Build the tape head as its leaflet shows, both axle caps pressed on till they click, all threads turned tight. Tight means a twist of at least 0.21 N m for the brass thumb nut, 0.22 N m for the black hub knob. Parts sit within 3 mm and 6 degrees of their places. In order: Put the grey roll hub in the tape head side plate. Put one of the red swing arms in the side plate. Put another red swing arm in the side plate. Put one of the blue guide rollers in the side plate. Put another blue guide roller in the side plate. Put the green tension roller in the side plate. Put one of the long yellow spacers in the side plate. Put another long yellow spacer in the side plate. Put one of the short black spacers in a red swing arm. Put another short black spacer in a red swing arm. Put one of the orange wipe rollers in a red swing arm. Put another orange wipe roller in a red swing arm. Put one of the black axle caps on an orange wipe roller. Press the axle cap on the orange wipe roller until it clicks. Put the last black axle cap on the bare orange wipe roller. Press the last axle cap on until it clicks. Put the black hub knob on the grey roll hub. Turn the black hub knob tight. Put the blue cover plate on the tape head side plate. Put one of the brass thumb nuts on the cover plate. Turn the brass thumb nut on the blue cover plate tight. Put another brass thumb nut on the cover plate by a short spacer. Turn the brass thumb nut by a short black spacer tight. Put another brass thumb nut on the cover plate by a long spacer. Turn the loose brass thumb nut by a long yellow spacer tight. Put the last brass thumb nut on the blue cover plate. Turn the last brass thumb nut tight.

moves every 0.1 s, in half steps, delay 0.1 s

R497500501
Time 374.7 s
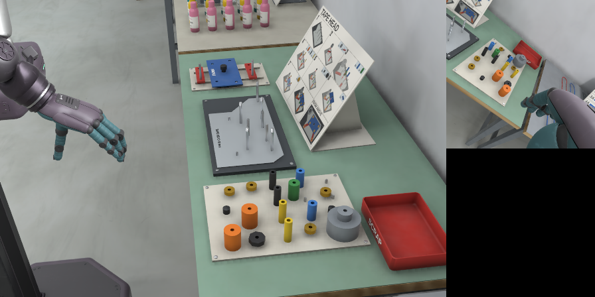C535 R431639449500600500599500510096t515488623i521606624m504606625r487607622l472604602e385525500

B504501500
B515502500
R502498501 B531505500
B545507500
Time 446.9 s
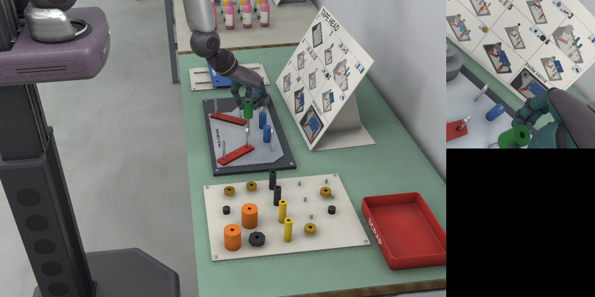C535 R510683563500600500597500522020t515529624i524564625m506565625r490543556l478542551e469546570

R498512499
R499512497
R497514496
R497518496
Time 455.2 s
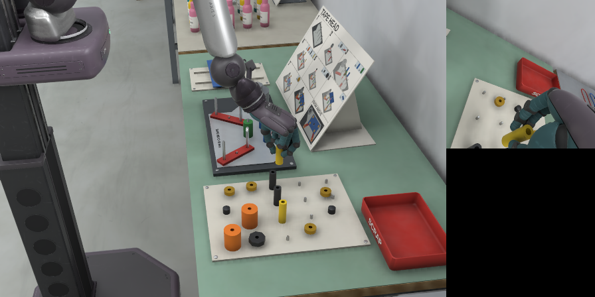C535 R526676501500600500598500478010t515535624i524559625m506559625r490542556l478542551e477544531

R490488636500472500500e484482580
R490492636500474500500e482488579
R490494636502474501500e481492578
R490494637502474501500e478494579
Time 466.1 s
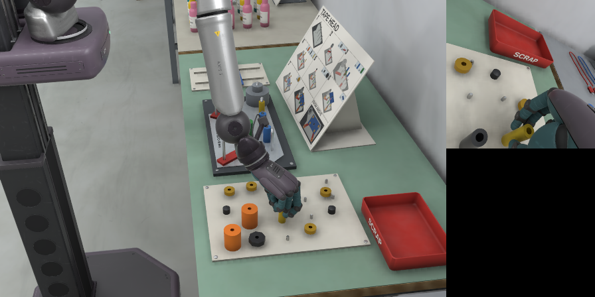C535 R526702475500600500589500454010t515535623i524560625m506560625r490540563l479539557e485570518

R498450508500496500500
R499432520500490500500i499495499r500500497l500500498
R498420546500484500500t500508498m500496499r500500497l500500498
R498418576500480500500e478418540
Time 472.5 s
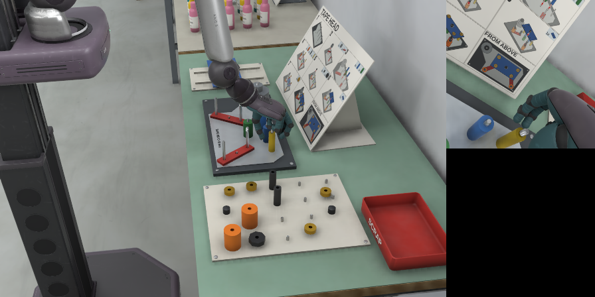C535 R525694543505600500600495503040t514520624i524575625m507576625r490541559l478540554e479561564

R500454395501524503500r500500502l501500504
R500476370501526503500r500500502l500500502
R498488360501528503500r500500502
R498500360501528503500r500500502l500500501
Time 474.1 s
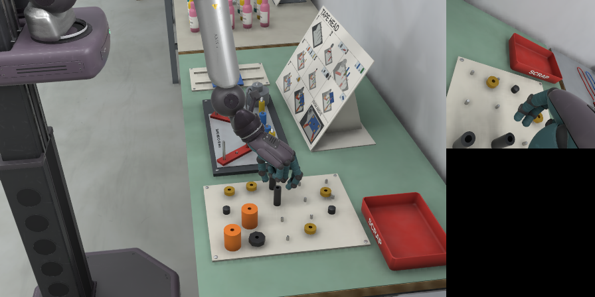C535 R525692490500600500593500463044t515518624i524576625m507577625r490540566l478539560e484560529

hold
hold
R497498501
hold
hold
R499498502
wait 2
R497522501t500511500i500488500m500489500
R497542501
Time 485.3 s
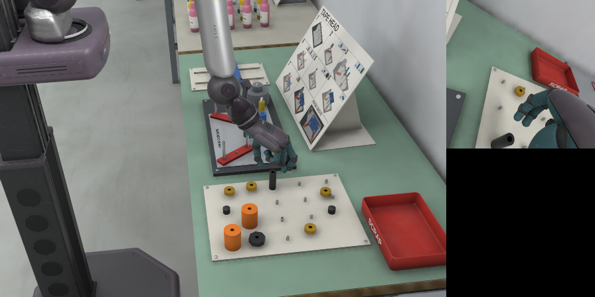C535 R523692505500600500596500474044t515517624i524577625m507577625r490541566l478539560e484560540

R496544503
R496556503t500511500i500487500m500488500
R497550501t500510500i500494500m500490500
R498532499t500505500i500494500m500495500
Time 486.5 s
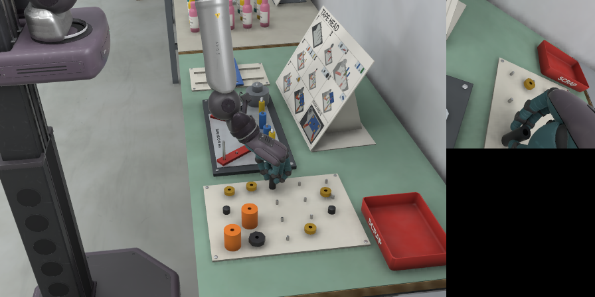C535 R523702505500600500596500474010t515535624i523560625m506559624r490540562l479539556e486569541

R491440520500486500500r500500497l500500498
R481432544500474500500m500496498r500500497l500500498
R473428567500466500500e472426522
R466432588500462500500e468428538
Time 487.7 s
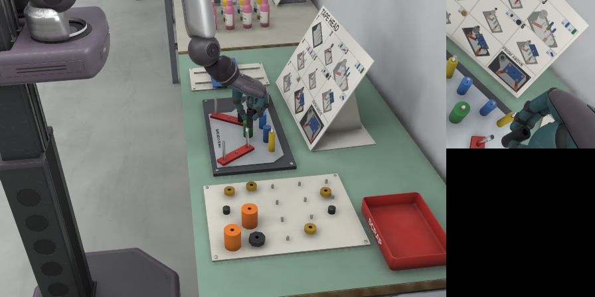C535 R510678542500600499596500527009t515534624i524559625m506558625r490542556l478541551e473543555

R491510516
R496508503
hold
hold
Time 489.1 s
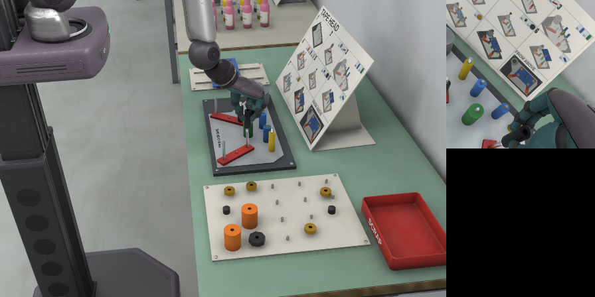C535 R509681545500600500595500532009t515534624i524559625m506558625r490543556l478542551e475546556

R495518497506500494500
R496522495506500494500
R497528496
R497534496
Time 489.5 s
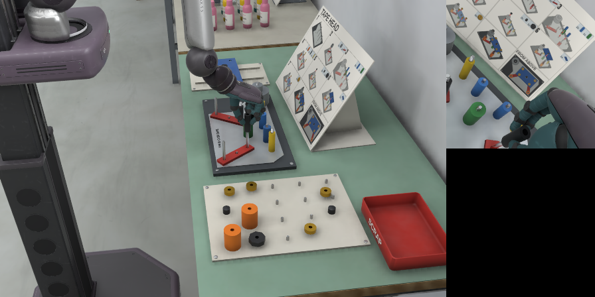C535 R509685545503600503595496532009t515534624i524559625m506558625r490543556l478542551e477550556

R496540498
R496544498
R498544499
R498540499
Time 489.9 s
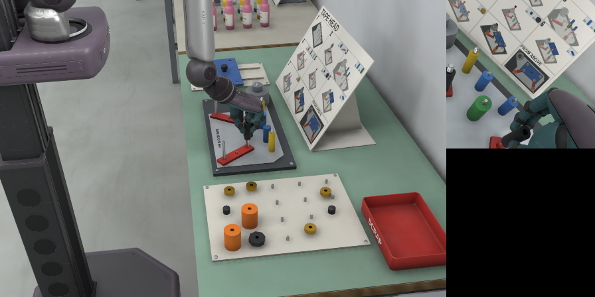C535 R509692545504600503595496532009t515534624i524559625m506558625r490543556l478542551e480557556

R498532499e510538507
R496526498
hold
hold
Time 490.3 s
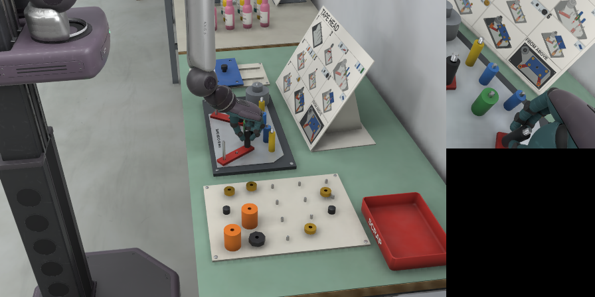C535 R509697545504600503595496532009t515534624i524559625m506558625r490543556l478542551e482563557

hold
R498500499
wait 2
R498496499t500504499i500497499m500498499
Rt500501500i500501500m500500501
Rt500498500i500502500m500502500
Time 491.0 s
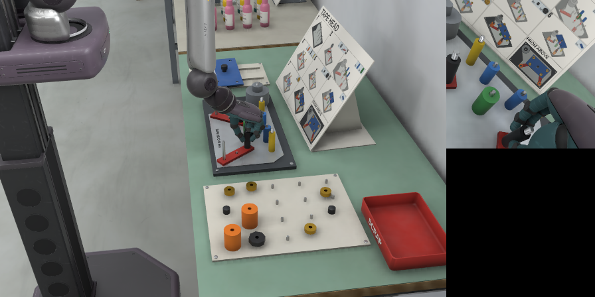C535 R509698545504600503595496532010t515534624i524559625m506558625r490543556l478542551e482564557

R499494497t500496500i500504500m500504500
R499478497t500489500i500512500m500512499r500499502l500499501
R498458495500502500500t500477501i499520500m500524500r500496504l500500503
R496440478500508500500t500478500i500522500m500521500r500499505l500499504
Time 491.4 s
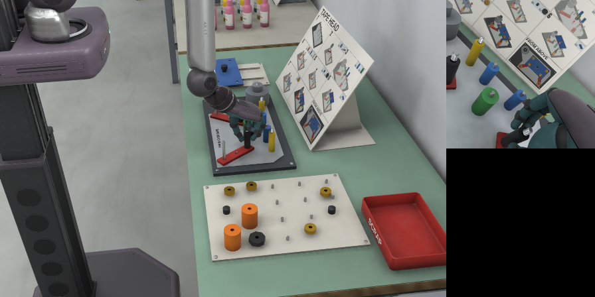C535 R509697545504600503595496532020t515529624i524564626m506564625r490543556l478542551e482563557

R493436453500516500500m500515500r500499503
R490446417501528503500r500501504l501498505
R485464389501536503500l501498503e500470450
R481480371501542503500r500501503l501499503
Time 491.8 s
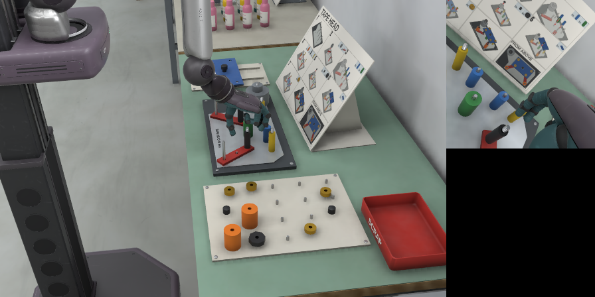C535 R508687539504600503597496525063t515508624i524586626m506586625r490541561l478540556e479553553

R482488365499544502500r500500502
R482494365499544502500l500500501
R483498363499544502500r500499501l500500501
R482502365501544503500r500499501
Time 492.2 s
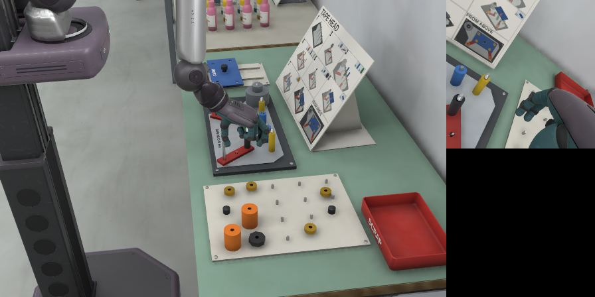C535 R505684517503600502600497500064t515507624i524586626m506586625r490541565l479539559e481552543

R482504365501544503500e506510430
R480504364499544502500
R480506364499544502500
R482510365499544502500
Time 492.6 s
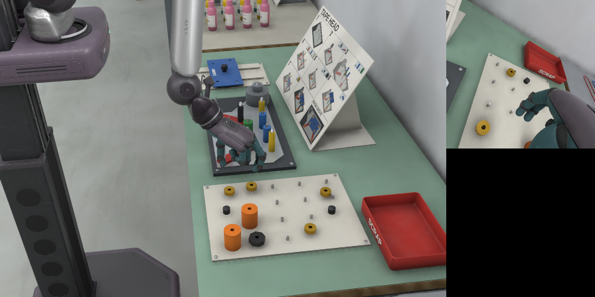C535 R502685494502600502597499474064t515507624i524586626m506586625r490540566l479539560e482553530

R481514367498544504500
R482518372498544504500
R483520380497544501500
R486522399497538501500e502534458
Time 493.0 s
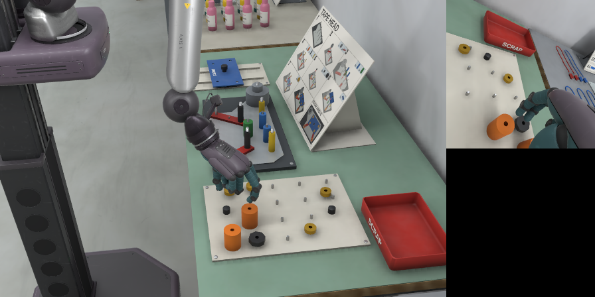C535 R499687472500600501587500451064t515507624i524586626m506586625r490540566l479539560e481556517

R488524421497530501500
R492524452497518501500
R495522475
hold
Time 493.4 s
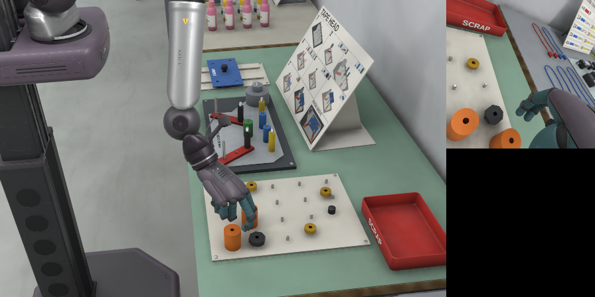C535 R497692457500600500576500435064t515507624i524586626m506586625r490540566l479539560e481561510

R496506498
hold
hold
hold
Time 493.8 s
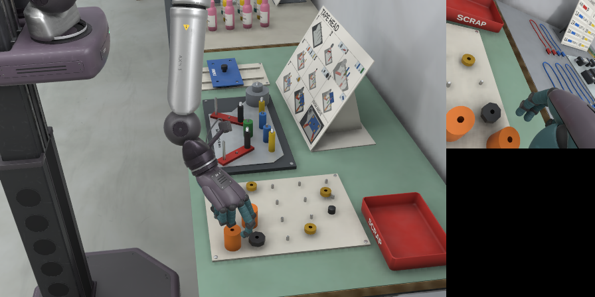C535 R497693456500600500575500434064t515507624i524586626m506586625r490540566l479539560e482564510

R497516501t500508501i500495500m500494501
R496534503t500514501i500488500m500488501
R498544504i500488500m500488500
R499540502t500510500i500488500m500487500
R499526502t500503500i500494500m500494500
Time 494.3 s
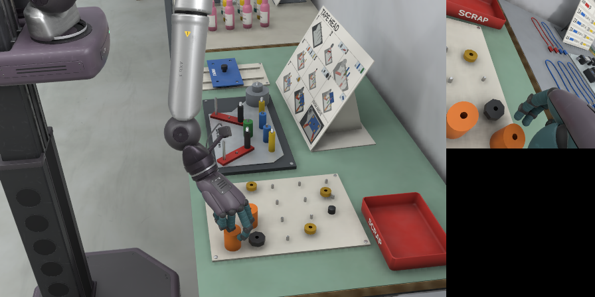C535 R497698456500600500575500434043t515518625i524576626m506576626r490540566l479539560e483568510

R497514501t500503500i500495500m500495500
Rt500501500i500499500
Rt501504499i500497499m500497499
Rt501509498i499496499m500495498r500500498l500500498
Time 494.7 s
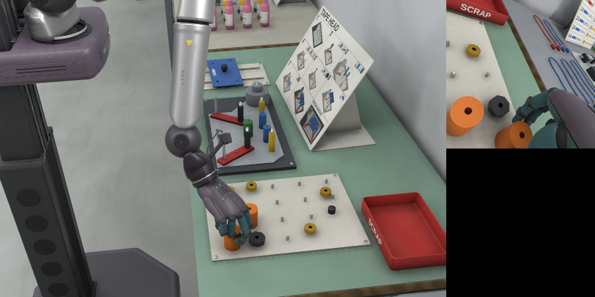C535 R497701456500600500575500434033t515522625i524570626m506570626r490540566l479539560e484571510

R498498499t501511498i499495499m500494498r500500497l501500497
R500486500t501511498i499495499
R499472502t500512497i499494499m500493498r500500497l501501497
R497450514500494500500r500500497
R495436531500486500500t500511498l500500498
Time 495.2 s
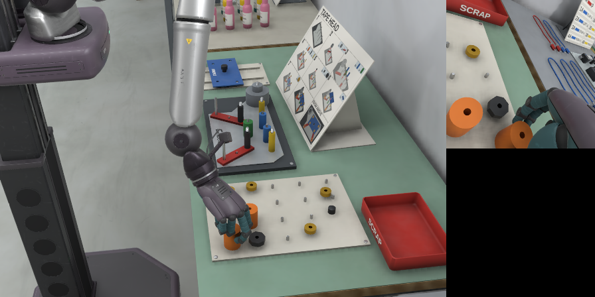C535 R497700456500600500575500434030t515523624i524568625m507569625r490540562l479539556e483570510

R493430564500476500500t501510498r500500497l500500498e489430537
R492434595500470500500e493434560
R489446621502466501500i500495499m499495499r500501497l500501498e496444575
R488456632502466501500t501510498i500496499l500501498
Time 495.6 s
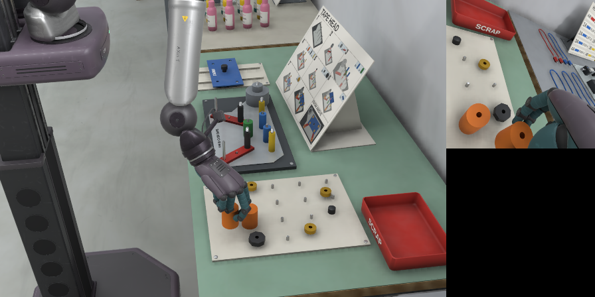C535 R496689465500600499582500443030t515523624i523568625m507568625r490540559l479540554e482559515

R486464636502464501500t501509498
R486470636501464498500r499501499l500501499
R486474636501464498500t501508498l500501499
R487478638501464498500r499501499e487474588
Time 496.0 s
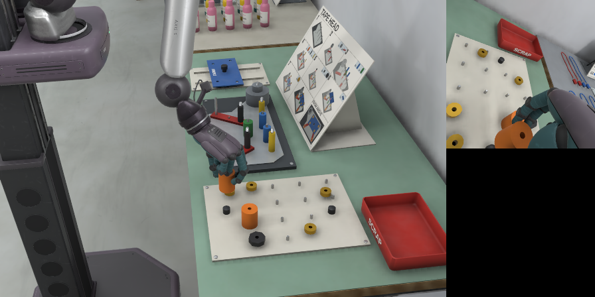C535 R495683487500600500592500461030t515523624i524568625m506568626r490541557l478541552e481551529

R487480638502464501500t500509498r500501499e482476593
R486482640502464501500t500510498
R487484638502464501500t500512498i499495499m500494498r500501500
R487486638500464500500
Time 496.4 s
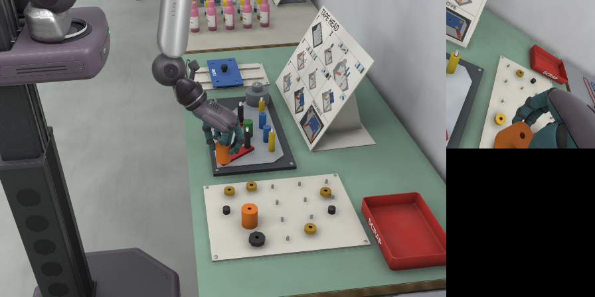C535 R493679511500600500598500481030t515523624i524568625m506568626r490542556l478542551e478547544

R487488638500464500500
R487488638500464500500t501510498
R487490638502464501500
R485492637502464501500t501509498i499496499m500495498e452484581
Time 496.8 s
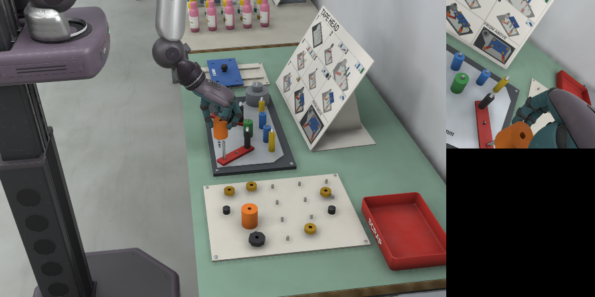C535 R491677534500600500600500502030t514523624i524568625m506568626r490543556l478542551e472543559

R485494637503464499500
R485496637501464498500
R487498638501464498500i500496499
R488500637500466500500
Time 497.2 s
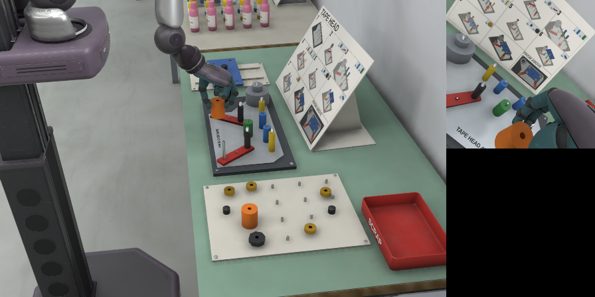C535 R489676558500600500597500523030t514523624i523568625m506568625r490543556l478542551e464541572

R487502629500466500500t501511498
R488506619500466500500
R489510596502470501500
R491514575502474501500i499495499
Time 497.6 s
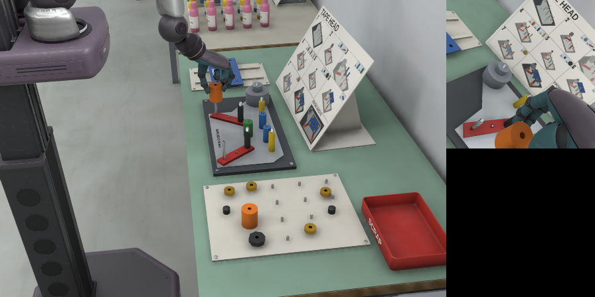C535 R487677580500600500591500542030t514523624i524568625m506568625r490543556l478542551e456539582

R494516545
R496514520
R499508506501498498500
hold
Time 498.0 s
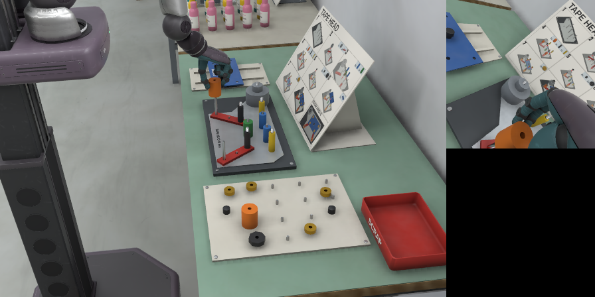C535 R487679590500600500585500552030t514523624i524568625m506568625r490543556l478542551e455541585

hold
R497498496
Re494502506
hold
hold
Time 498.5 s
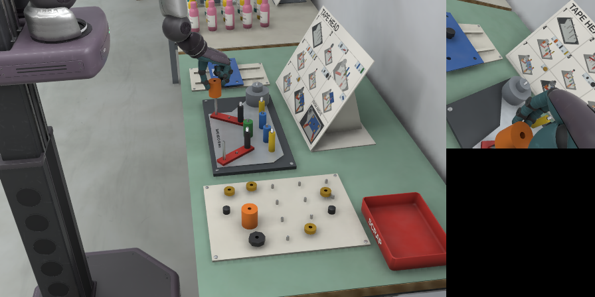C535 R487680591500600500585500552030t514523624i524568625m506568625r490543556l478542551e455542586

hold
R501504498
R501510498
R501512498
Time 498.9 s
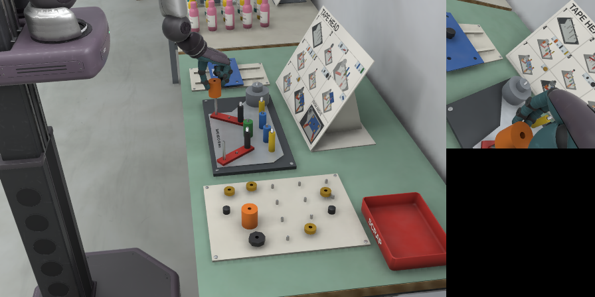C535 R486680591500600500585500552030t514523624i524568625m506568625r490543556l478542551e455543586

R499512497
R499512497
R496514498
R498516499501500498500
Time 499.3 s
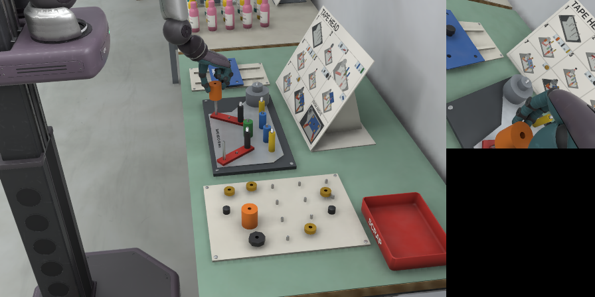C535 R487682590500600500585500552030t514523624i524568625m506568625r490543556l478542551e456545587

R496520498
R497526496501500498500
R497530496
R499536497
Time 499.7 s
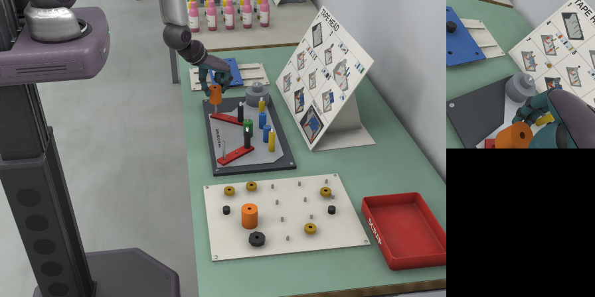C535 R487686591501600500585499552030t514523624i524568625m506568625r490543556l478542551e458549589

R498538499
R498538499
R498534499
R498528499
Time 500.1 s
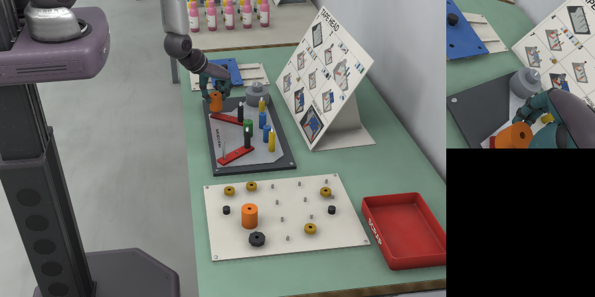C535 R487692591501600501585499552030t514523624i524568625m506568625r490543556l478542551e460556590

R497522496
R499512497
R497506496
hold
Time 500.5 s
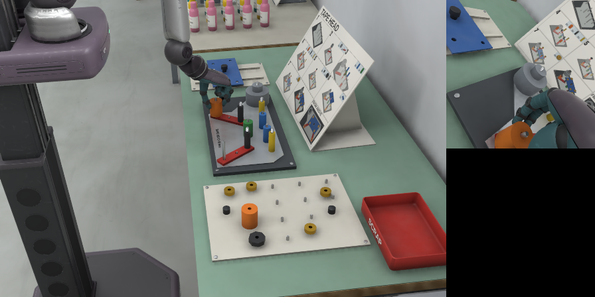C535 R487697591501600501585499552030t514523624i524568625m506568625r490543556l478542551e461560591

Rt500508499i499496499
Rt500507499i499497499m500496499
Rr500500501l500500501
Rt500504500i500498500m500498500
R498496499t500501500i501500500m500499500r500500499l500500499
Rt500498500i500502500m500502500r500500499l500500499
Rt500496500i500504500m500504500
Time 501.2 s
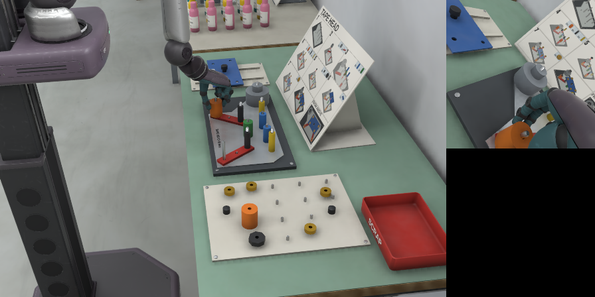C535 R487697591501600501585499552031t514522625i524568625m506569626r490543557l478542552e461560591

R499486497t501490499i500512500m500512499r500499502l501499502
R499466497t501486500i500516500m500517500r500497503l501498503
R501448480500504500500t501489500m500513500r500498506l501498506
R507442454500510500500r500499504l500500504
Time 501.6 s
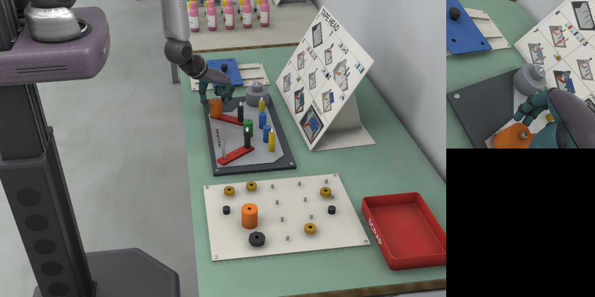C535 R487695591501600501585499552052t515513624i524579625m506580625r490541558l478541552e461558591

R513448416500520500500t500499500r500500503l500500503e511454458
R521458386500528500500r500500502l500500502e526468448
R523468369500534500500r500500502e535480439
R523476360500536500500r500500502l500500502e544486431
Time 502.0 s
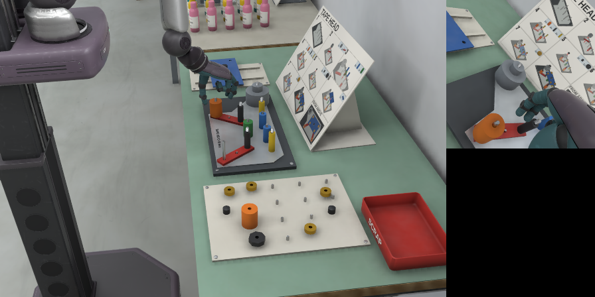C535 R489686580501600500590499544064t515507624i524586625m506586626r490540562l478540557e462550585

R522482358500538500500r500500502e544492426
R522484358502538501500r500500502l501500501e544496422
R522488358502538501500
R523490356500538500500r500500501l501499501
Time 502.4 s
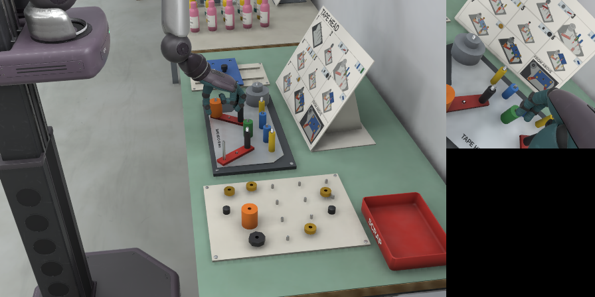C535 R493683556501600500597499524064t515507624i524586625m506586626r490540565l478540559e469548572

R523492356500536500500
R525494357499536502500
R525496357499538502500e526504414
R525500357499538502500e523506419
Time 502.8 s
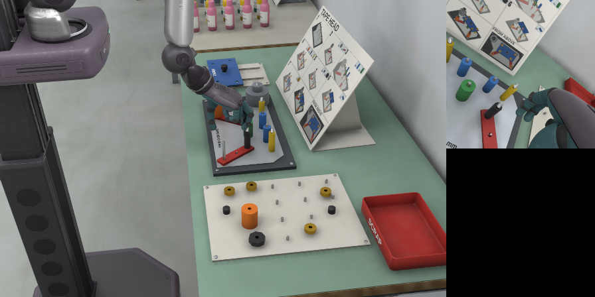C535 R497681533501600501600499503064t515507624i524586625m506586626r490540566l479539560e476548557

R522502358500538500500
R522506358500538500500
R522508358498538499500
R524514358498538499500
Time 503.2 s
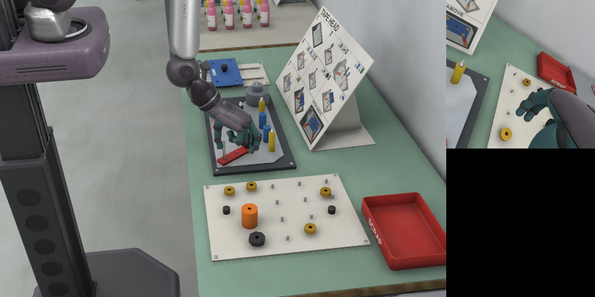C535 R501682509500600501598500480064t515507624i524586625m506586626r490540566l479539560e479549542

R522518362498536499500
R521526368500536500500e512536427
R518534387500534500500e512544443
R514542415500530500500e515550460
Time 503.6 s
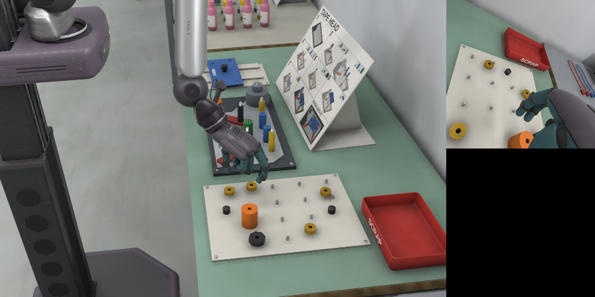C535 R505685485500600501592500460064t515507624i524586625m506586626r490540566l479539560e481553528

R507542445498522499500
R504534472
R499522488
R499510497
